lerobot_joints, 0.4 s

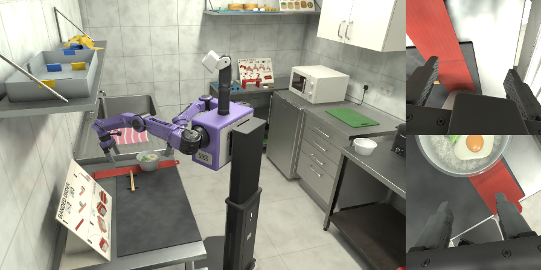R joints 89 6 88 114 36 101 46, 353 118 127, 31 19 -93, 53 -85 0, 60. L joints 103 7 -8 35 45 -102 54, 619 306 76, -25 -18 -95, 58 -81 0, 94. Torso joints 782. Base. Camera -748 1169 986, 56 -70 -44, -78 -63 1
{"right_j1.pos": 88.7, "right_j2.pos": 6.4, "right_j3.pos": 88.1, "right_j4.pos": 114.2, "right_j5.pos": 35.7, "right_j6.pos": 100.7, "right_j7.pos": 45.8, "right_grip.pos": 64, "left_j1.pos": 103.1, "left_j2.pos": 6.9, "left_j3.pos": -7.8, "left_j4.pos": 35.4, "left_j5.pos": 45.3, "left_j6.pos": -101.6, "left_j7.pos": 54.4, "left_grip.pos": 100, "t1.pos": 781.6, "forward.pos": 0.0, "left.pos": 0.0, "turn_left.pos": 0.0}

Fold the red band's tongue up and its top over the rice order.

{"right_j1.pos": 86.7, "right_j2.pos": 15.9, "right_j3.pos": 82.7, "right_j4.pos": 110.7, "right_j5.pos": 52.7, "right_j6.pos": 97.3, "right_j7.pos": 12.6, "right_grip.pos": 64, "left_j1.pos": 99.6, "left_j2.pos": 15.2, "left_j3.pos": -16.1, "left_j4.pos": 31.3, "left_j5.pos": 40.1, "left_j6.pos": -84.7, "left_j7.pos": 54.9, "left_grip.pos": 100, "t1.pos": 781.6, "forward.pos": 0.0, "left.pos": 0.0, "turn_left.pos": 0.0}
